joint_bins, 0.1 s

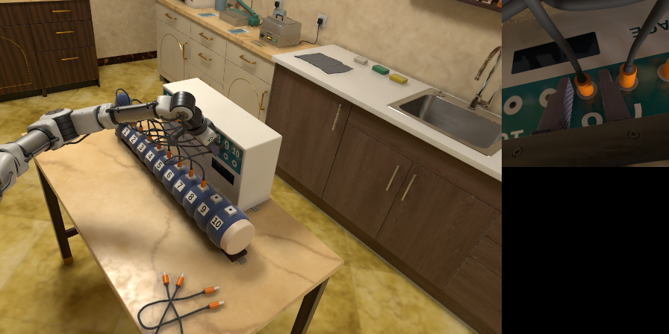R joints -50 79 73 98 -58 -85 -42, 880 39 1007, 53 2 -85, -1 100 2, 29. Torso joints 670. Base. Camera 267 -742 1687, 58 56 -59, 75 -64 13

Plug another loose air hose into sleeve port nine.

135 138 123 114 110 113 133 68 127 128 128 128
